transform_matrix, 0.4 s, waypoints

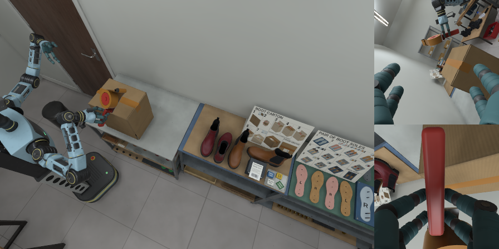R 458 -323 457, 72 -10 -69, 13 99 0, 15, tips 19 -17 130, 19 14 130, -19 15 130, -19 -16 130. L 520 268 517, 0 -100 0, -42 0 -91, 100, tips 18 58 131, 19 -58 131, -19 -58 131, -19 58 131. Base. Camera 352 -1082 1482, 33 30 -89, 66 -75 0
right matrix: -0.686 0.131 0.716 0.458 0.088 0.991 -0.097 -0.323 -0.723 -0.004 -0.691 0.457; gripper: 0.015; thumb: 0.019 -0.017 0.130; index: 0.019 0.014 0.130; middle: -0.019 0.015 0.130; ring: -0.019 -0.016 0.130
left matrix: -0.906 -0.424 0.004 0.520 -0.005 0.002 -1.000 0.268 0.424 -0.906 -0.004 0.517; gripper: 0.100; thumb: 0.018 0.058 0.131; index: 0.019 -0.058 0.131; middle: -0.019 -0.058 0.131; ring: -0.019 0.058 0.131
base: 0.000 0.000 0.000

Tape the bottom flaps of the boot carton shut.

right matrix: -0.682 0.134 0.719 0.457 0.087 0.991 -0.102 -0.322 -0.726 -0.007 -0.687 0.459; gripper: 0.001; thumb: 0.019 0.013 0.114; index: 0.019 -0.027 0.100; middle: -0.019 -0.028 0.096; ring: -0.019 0.028 0.095
left matrix: -0.906 -0.424 0.004 0.519 -0.005 0.003 -1.000 0.269 0.424 -0.906 -0.005 0.517
